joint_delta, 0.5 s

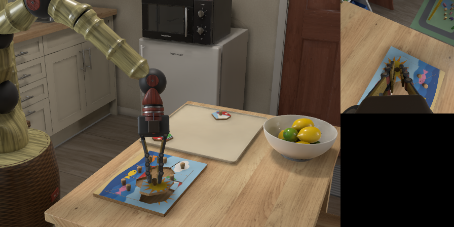R joints 8 6 44 78 -33 47 89, 629 -193 73, 10 -41 -91, -97 -26 0, 13. Torso joints 31. Base. Camera 903 -1303 743, -19 91 -38, 98 20 0

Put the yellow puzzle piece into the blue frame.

R498505508499490490513487 B500500500
